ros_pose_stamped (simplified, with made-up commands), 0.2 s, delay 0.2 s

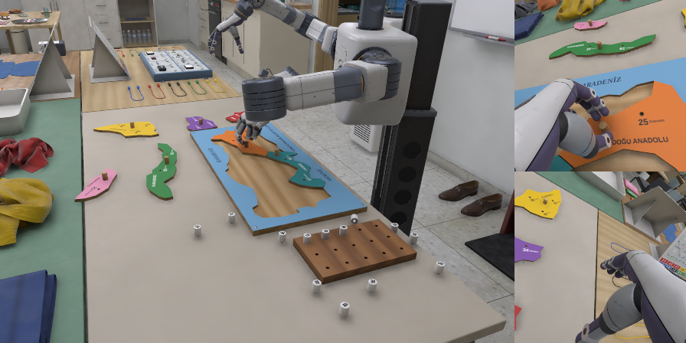R 500 -361 230, 0 0 -100, 100 0 0, 96, tips 15 -12 123, 21 106 124, 4 106 125, -13 107 122, -28 104 102. L 419 77 44, 21 -24 -95, -78 -63 -2, 23, tips 15 -28 124, 24 -65 125, 6 -66 125, -10 -40 63, -22 -39 56. Base. Camera 410 1294 549, -2 -89 -46, -100 2 1
right_pose: {position: {x: 0.4999, y: -0.3607, z: 0.2296}, orientation: {x: -0.707, y: -0.707, z: 0.000, w: 0.000}}
right_gripper: {position: 0.0960}
right_thumb: {thumb_x: 0.0150, thumb_y: -0.0120, thumb_z: 0.1231}
right_index: {index_x: 0.0211, index_y: 0.1057, index_z: 0.1242}
right_middle: {middle_x: 0.0040, middle_y: 0.1063, middle_z: 0.1253}
right_ring: {ring_x: -0.0125, ring_y: 0.1067, ring_z: 0.1216}
right_little: {little_x: -0.0281, little_y: 0.1044, little_z: 0.1022}
left_pose: {position: {x: 0.4187, y: 0.0771, z: 0.0441}, orientation: {x: 0.889, y: -0.428, z: 0.149, w: 0.062}}
left_gripper: {position: 0.0229}
left_thumb: {thumb_x: 0.0146, thumb_y: -0.0278, thumb_z: 0.1239}
left_index: {index_x: 0.0239, index_y: -0.0652, index_z: 0.1251}
left_middle: {middle_x: 0.0064, middle_y: -0.0660, middle_z: 0.1253}
left_ring: {ring_x: -0.0099, ring_y: -0.0403, ring_z: 0.0631}
left_little: {little_x: -0.0219, little_y: -0.0391, little_z: 0.0562}
base: {forward: 0.0000, left: 0.0000, turn_left: 0.000}

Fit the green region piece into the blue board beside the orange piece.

right_pose: {position: {x: 0.4999, y: -0.3608, z: 0.2299}, orientation: {x: -0.707, y: -0.707, z: 0.000, w: 0.000}}
right_thumb: {thumb_x: 0.0149, thumb_y: -0.0120, thumb_z: 0.1231}
left_pose: {position: {x: 0.4188, y: 0.0773, z: 0.0654}, orientation: {x: 0.889, y: -0.428, z: 0.149, w: 0.062}}
left_gripper: {position: 0.0232}
left_thumb: {thumb_x: 0.0144, thumb_y: -0.0272, thumb_z: 0.1242}
left_index: {index_x: 0.0240, index_y: -0.0653, index_z: 0.1251}
left_middle: {middle_x: 0.0065, middle_y: -0.0659, middle_z: 0.1254}
left_ring: {ring_x: -0.0100, ring_y: -0.0402, ring_z: 0.0654}
left_little: {little_x: -0.0214, little_y: -0.0397, little_z: 0.0584}
